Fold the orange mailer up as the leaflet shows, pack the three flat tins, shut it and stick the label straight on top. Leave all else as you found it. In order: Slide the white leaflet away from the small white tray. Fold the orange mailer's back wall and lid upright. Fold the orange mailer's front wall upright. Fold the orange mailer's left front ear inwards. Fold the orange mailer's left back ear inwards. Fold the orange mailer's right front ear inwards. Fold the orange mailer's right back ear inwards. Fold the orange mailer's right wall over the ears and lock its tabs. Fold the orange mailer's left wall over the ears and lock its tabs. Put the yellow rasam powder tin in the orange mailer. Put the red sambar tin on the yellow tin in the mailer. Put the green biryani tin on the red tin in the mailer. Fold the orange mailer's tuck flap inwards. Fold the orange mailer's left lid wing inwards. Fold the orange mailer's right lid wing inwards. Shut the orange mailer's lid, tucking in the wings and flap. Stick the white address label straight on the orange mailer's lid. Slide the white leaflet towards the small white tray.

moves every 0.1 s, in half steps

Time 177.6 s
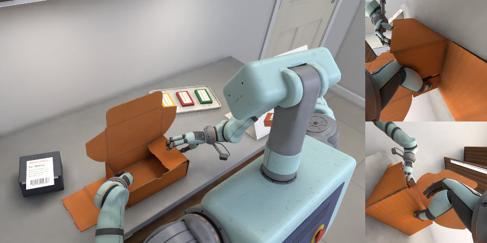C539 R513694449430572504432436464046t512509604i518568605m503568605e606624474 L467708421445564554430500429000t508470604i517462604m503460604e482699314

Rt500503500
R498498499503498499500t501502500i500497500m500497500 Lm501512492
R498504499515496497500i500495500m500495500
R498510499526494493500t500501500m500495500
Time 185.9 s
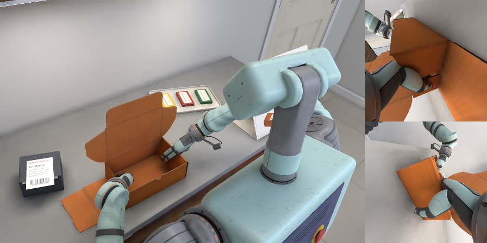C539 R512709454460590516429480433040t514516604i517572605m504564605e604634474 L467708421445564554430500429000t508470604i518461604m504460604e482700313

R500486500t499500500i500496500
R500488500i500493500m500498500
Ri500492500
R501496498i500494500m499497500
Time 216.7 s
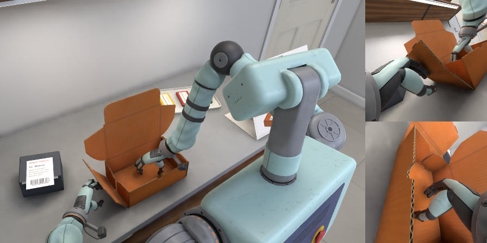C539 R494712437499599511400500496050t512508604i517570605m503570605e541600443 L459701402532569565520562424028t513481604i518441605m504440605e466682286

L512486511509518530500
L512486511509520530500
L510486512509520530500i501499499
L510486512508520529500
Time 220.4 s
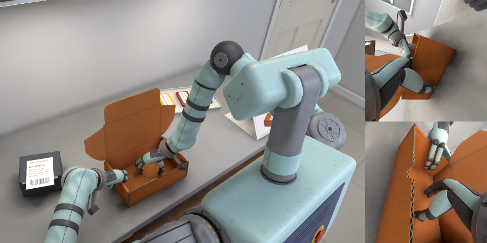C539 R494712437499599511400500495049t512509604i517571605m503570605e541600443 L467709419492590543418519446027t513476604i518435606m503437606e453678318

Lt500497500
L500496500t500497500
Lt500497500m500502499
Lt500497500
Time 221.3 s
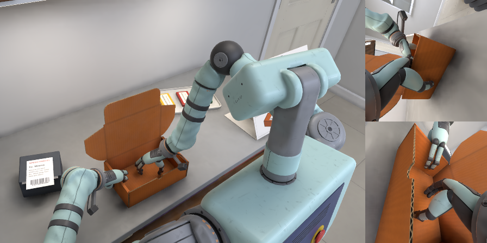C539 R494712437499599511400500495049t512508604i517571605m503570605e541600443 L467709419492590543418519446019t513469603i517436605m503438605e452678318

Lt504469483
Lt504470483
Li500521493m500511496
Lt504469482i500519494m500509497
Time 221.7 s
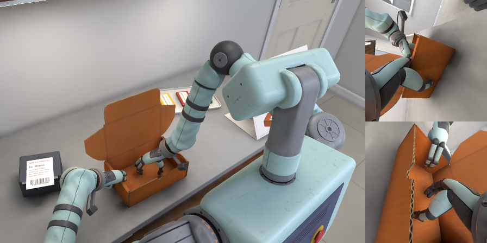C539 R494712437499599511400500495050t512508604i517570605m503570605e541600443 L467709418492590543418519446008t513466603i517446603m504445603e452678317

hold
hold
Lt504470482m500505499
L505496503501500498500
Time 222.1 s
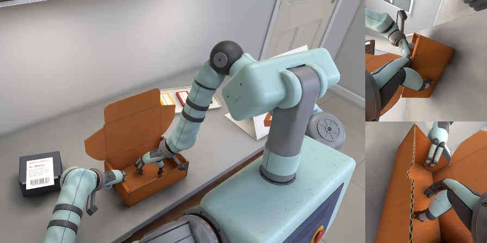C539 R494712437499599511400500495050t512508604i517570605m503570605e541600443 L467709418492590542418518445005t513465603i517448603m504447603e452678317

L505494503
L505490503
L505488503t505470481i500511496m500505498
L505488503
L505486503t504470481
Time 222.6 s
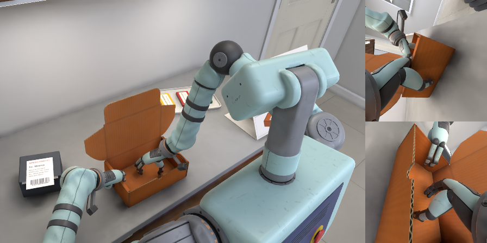C539 R494712437499599511400500495050t512508604i517570605m503570605e541600443 L466709418492590542419518445004t514465603i518448603m504448603e452678317

hold
hold
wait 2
L505496503
L505504503
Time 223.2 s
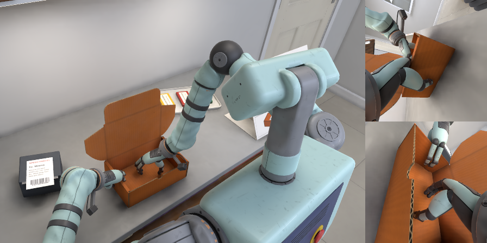C539 R494712437499599511400500495050t512508604i517570605m503570605e541600443 L466709418492590542419518445004t513464603i518448603m504447603e452678317

L506508501
L505512503
L505516503t505471482m500506497
L505522503
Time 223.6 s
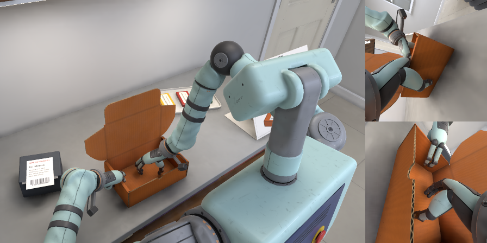C539 R494712437499599511400500496049t512508604i517570605m503570605e541600443 L467710418492590542419519444004t512464603i518448603m503448603e453678317

L505526503i499514494m500505498
L505528503
hold
L504528505
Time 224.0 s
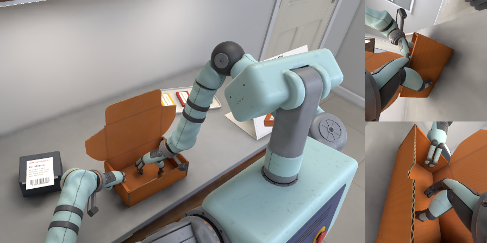C539 R494712437499599511400500496049t512509604i517571605m503570605e541600443 L467710418492591542419519444003t511464602i517448603m503447603e453678317

hold
hold
hold
L503528504t506477488i500510497m501503499
Lt505482492i500506498m501501500
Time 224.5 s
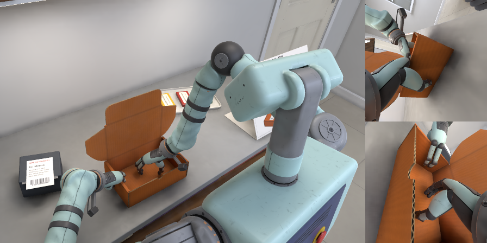C539 R494712437499599511400500496049t512509604i516571605m503570605e541600443 L467710418492591541419519444004t511464602i517448603m503447603e453678318

L504530505t504485494i500504499m501500500
L504532505t504488495i500503499m500499500
L503532504t504489496i501501500
L503532504t504490496m500499500
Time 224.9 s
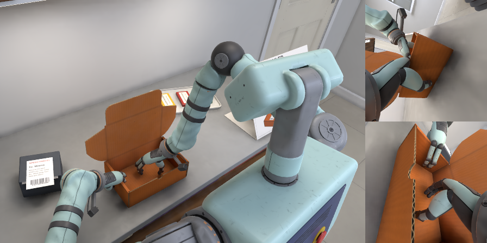C539 R495712437499599512400500496049t512509604i516571605m503570605e541600443 L467710418493591541419519444006t510465603i517448603m504446603e453679318

Lt504491497i501500500m500499501
L503534504
Lt504491497i500499500m500499500
R498500504500500500500 L498500504500500500500t504491497
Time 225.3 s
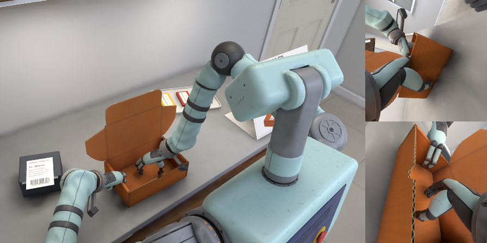C539 R495712437499599512400500496049t512509604i516571605m503570605e541600443 L467711418494591541419520444008t510466603i518447604m504445604e453679318

hold
Rt501500500 Lt503491497i500502500
hold
Lt501491497
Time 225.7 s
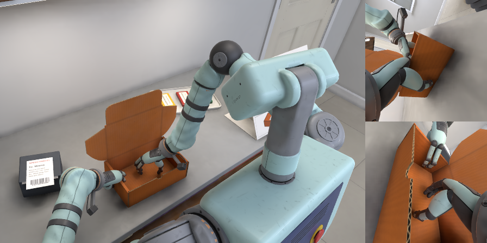C539 R494712438499599511400499496049t512509604i518569605m503570605e541600443 L466710418493591540420519443008t512466603i518446604m504445604e452678318

Lt501493498i500501500
L503498499t500497499
L503494499t500501500i500499500
L503488499i500498500m500498500
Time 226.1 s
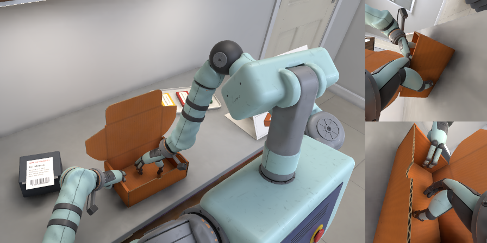C539 R494712438499599511400499496049t513509604i518570605m503570605e541599443 L467709419493591540420519444010t512467604i518446604m504445604e452678318

L503484499t500501500i500498500m500497500
L503486499t500502500i500497500m500497500
L503484499t500507500i500495500m500495500
L511464492t501517500i500488501m500489501
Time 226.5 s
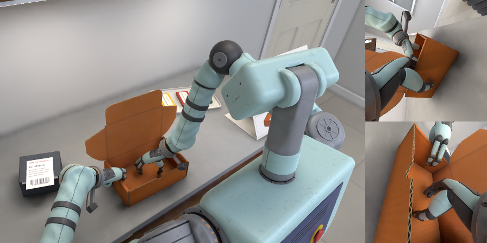C539 R494712438499599511400499496049t513509604i518569605m503570605e541599443 L467706418494591541420520444019t512472604i518441604m504440604e451677317

L519442485t501521501i500484501m500485501
L524430481i500488501m500489501
R504498500498498499500 L527426478498498499500t500510500i500495500m500496500
R511474501496486503500 L517440480494488495500i500501500m500501500
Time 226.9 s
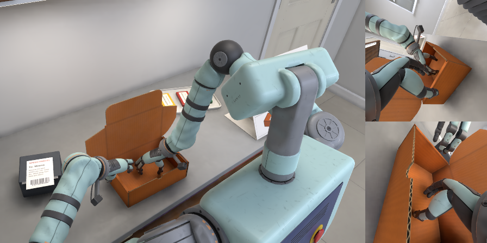C539 R494711437499599510400499494049t513509604i518570605m503570605e541599443 L472690414493591540421519442050t513490604i518428605m504428605e446669315

R516446504493474505500t500499500 L501458480489476492500
R516432504490468506500 L493470483487470491500
R514426503489466508500 L488480485487470491500
R524428506489466508500 L486484484487470491500e494484490
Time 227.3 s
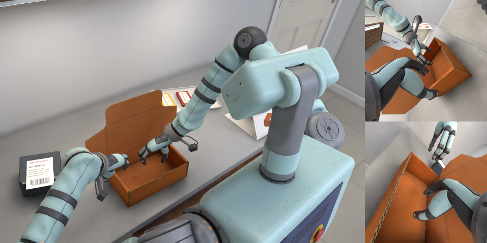C539 R497697438492600503405493471049t513508604i518570605m503570605e558594456 L469685409492595529438518424050t512492604i518429605m504429605e443663311

R536432512489470508500 L484486483487468491500
R565452523492480507500 L485486485487468491500
R590476531 L485486485487470491500
R600488534496498503500 L486484484486470493500
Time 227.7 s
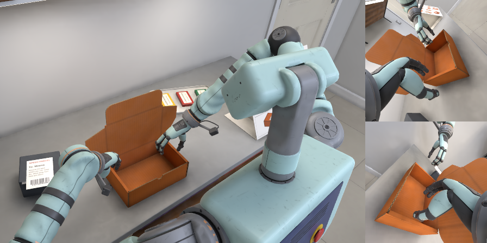C539 R512688443488599497409487460050t513508604i518570605m503570605e585596468 L465682406493598517459513410050t512492604i518429605m504429605e441658309

R602492533496498500500 L484484483486470493500
R602494533496498500500 L483486484487468491500
R597494530 L483486484487468491500
R564494520 L482484482486470493500
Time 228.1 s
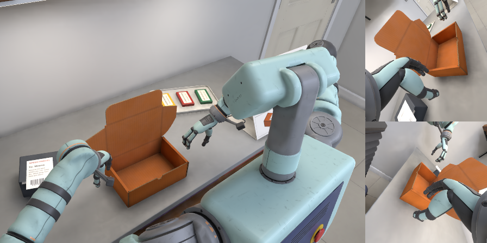C539 R533687450487599495409486460050t513508604i518570605m503570605e615604469 L461679402497600505483505402050t512492604i518429605m504429605e439652308

R524496506 L482486482486472493500
L488492489492482494500
hold
L499496497500498500500
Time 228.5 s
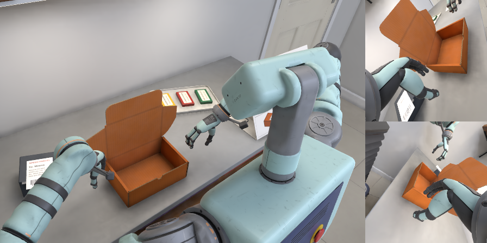C539 R534687451487599495410486460050t513508604i518570605m503570605e619605469 L459678400501600500494500400050t512492604i518429605m504429605e438648307

R504498497
hold
hold
hold
hold
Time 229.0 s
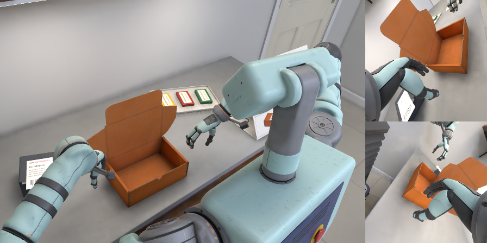C539 R534687451487599494410486460050t513508604i518570605m503570605e619605469 L459678400500600500495500400050t512492604i518429605m504429605e438647307

R501500498 L502498496
hold
hold
hold
hold
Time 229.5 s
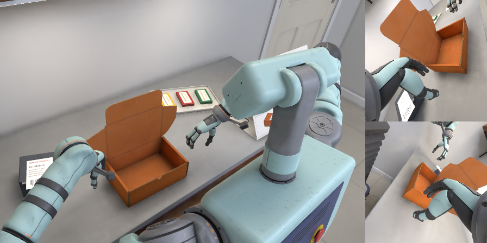C539 R534688451487599494410486460050t513508604i518570605m503570605e619605469 L459678400500600500495500400050t512492604i518429605m504429605e438647307

Re508520502
Re523542503
Re526546502
R501496498e523546503 L501496498
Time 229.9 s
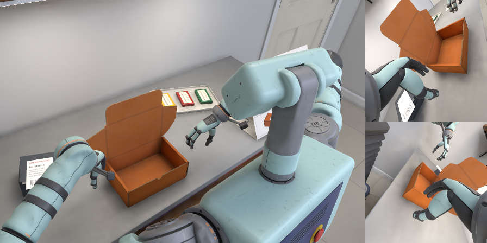C539 R534688451488599495410486460050t513508604i518570605m503570605e623612469 L459678400500600500495500400050t512492604i518429605m504429605e438647307

Re522552500 Le501502503
Re519550499
Re517552498
Re518558496
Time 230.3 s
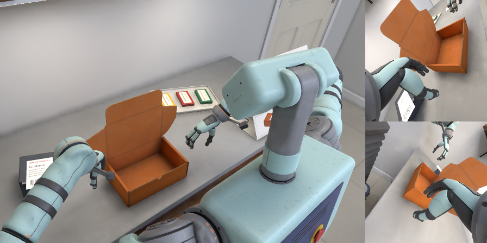C539 R534687451488599494410487460050t513508604i518570605m503570605e628623469 L459678400500600500495500400050t512492604i518429605m504429605e438647307

Re519560494
Re515568492
Re513576489
Re508584484
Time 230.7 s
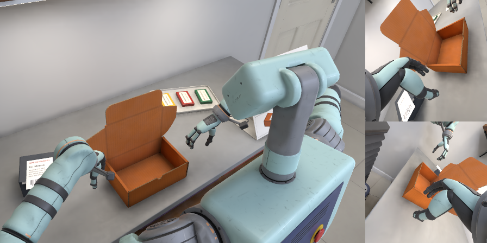C539 R534688451488599494410486460050t513508604i518570605m503570605e632637466 L459678400500600500495500400050t512492604i518429605m504429605e438647307

Re504592479
Re495598475
Re485604468
Re476608460
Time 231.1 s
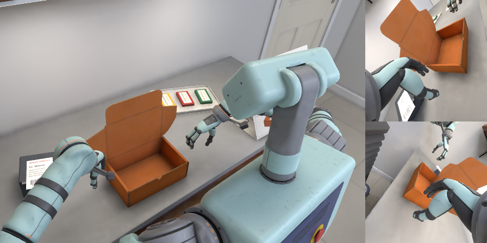C539 R534687451487599494410486460050t513508604i518570605m503570605e631659460 L459678400500600500495500400050t512492604i518429605m504429605e438647307

Re469592461
hold
R499496497e489514494
hold
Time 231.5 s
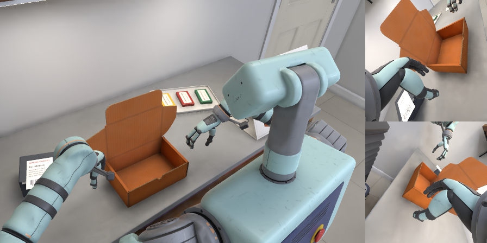C539 R534688451487599494409486460050t513508604i518570605m503570605e628671455 L459678400500600500495500400050t512492604i518429605m504429605e438647307

hold
hold
Le509536509
Le520576517
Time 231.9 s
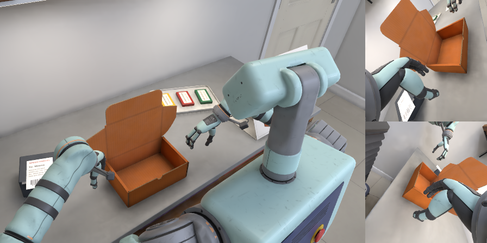C539 R534688451487599494410486460050t513508604i518570605m503570605e627671455 L459678400501600500494500400050t512492604i518429605m504429605e439651307

Le531592527
Le541594535
L503498499e548590543
Le553586550
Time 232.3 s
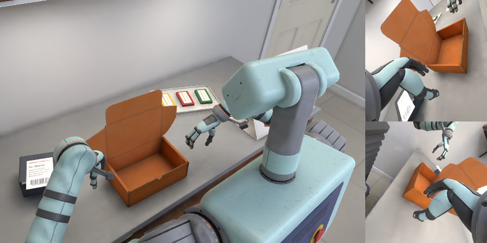C539 R534687451487599494410486460050t513508604i518570605m503570605e627671455 L459678400501600500495500400050t512492604i518429605m504429605e447671314

Le559578556
Le563568560
Le551548549
hold
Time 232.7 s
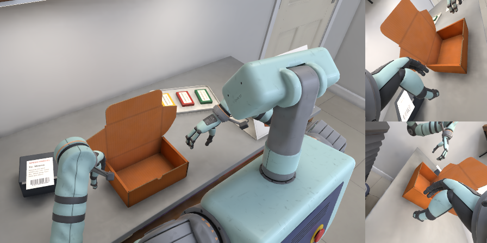C539 R534688451487599494410486460050t513508604i518570605m503570605e627671455 L459678400501600500495500400050t512492604i518429605m504429605e460685325

hold
hold
B500500501
B503504510
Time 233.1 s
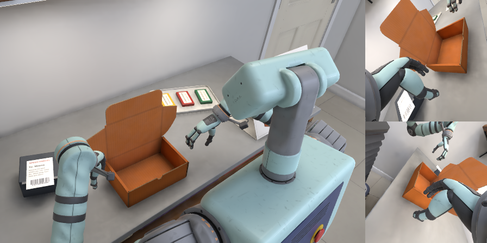C539 R533687450487599494410486459050t513508604i518570605m503570605e627671455 L459678399500600500495500400050t512492604i518429605m504429605e460686325

B509512526
B514519541
B516522550
B516522550
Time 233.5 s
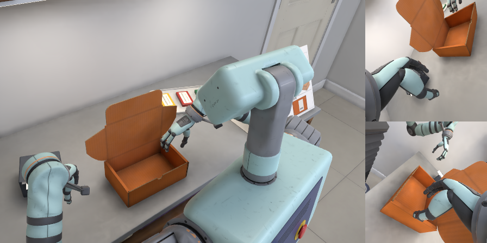C539 R509688444489599493416486448050t513508604i518570605m503570605e605671461 L442679384501600500508500400050t512492604i518429605m504429605e454686312

B513518540
B508510522
hold
L512492504
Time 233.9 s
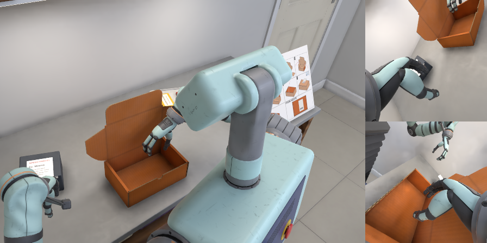C539 R499687440489599492419486443050t513508604i518570605m503570605e591671463 L436678376500600500514500401050t512492604i518429605m504429605e450685303

hold
hold
hold
hold
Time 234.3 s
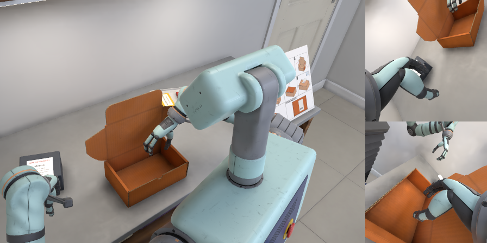C539 R499688440489599492419486443050t513508604i518570605m503570605e590671463 L436678376501600500514500401050t512492604i518429605m504429605e451685303

hold
hold
hold
hold
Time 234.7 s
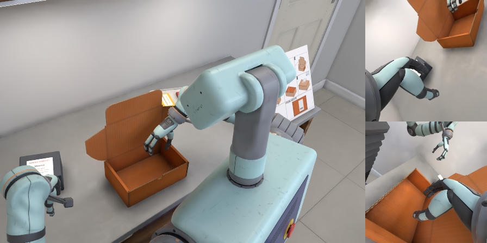C539 R500687440489599492419486443050t513508604i518570605m503570605e590671463 L436678376500600500514500401050t512492604i518429605m504429605e451685303

Rt500498500i500503500m500501500
Rt500488500i500515498m500508499
Rt500475496i500528492m500518497
Rt499469490i500530489m500532490
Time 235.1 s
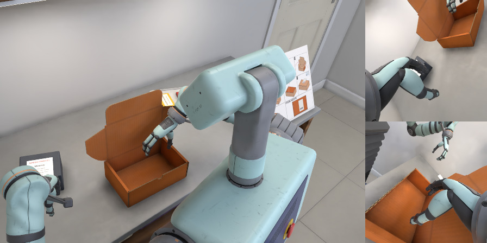C539 R500687440489599492419486443081t512491603i518590601m503583604e590671463 L436678376500600500514500401050t512492604i518429605m504429605e451685303

Rt500473485i500525486m500531487
Rt498484488i500515491
Rt501493493i500507495m500510494
Rt501497496
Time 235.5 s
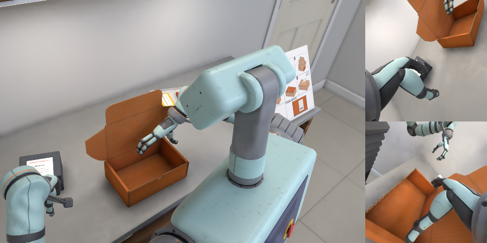C539 R500688440489599492419486443081t512470590i518610590m503609592e590671463 L436678376500600500514500401050t512492604i518429605m504429605e451685303

Rt501499499i500499501m501500500
R523498516501504498500t500504504i500495504m500495504
R555500544504508495500i500494504m500495504
R575500560505512491500t500504504i500494504m500495504e575468493
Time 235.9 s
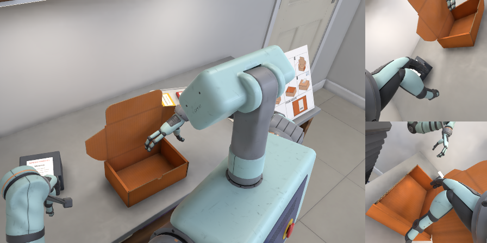C539 R507688447491599494416489447081t512473593i518605594m503606595e597668462 L436678376500600500514500401050t512492604i518429605m504429605e451685303

R583500563505512491500i500495504m500495504e574466487
R581502565505514491500e569466484
R577502567506516489500t500502501e561468482
R569500571505520491500t500503501e551474482
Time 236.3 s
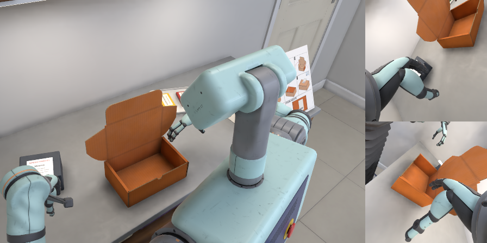C539 R525689462497600498410496457081t513475595i518601597m503601598e613661458 L436678376500600500514500401050t512492604i518429605m504429605e451685303

R558500572503528493500t500501500i500498501m500499500e541482481
R543502571502534494500t500505503i500494502m500497501
R528500564502534497500t500501501i500500499m500501500
R521500557502534497500t500502501i500498501m500499500
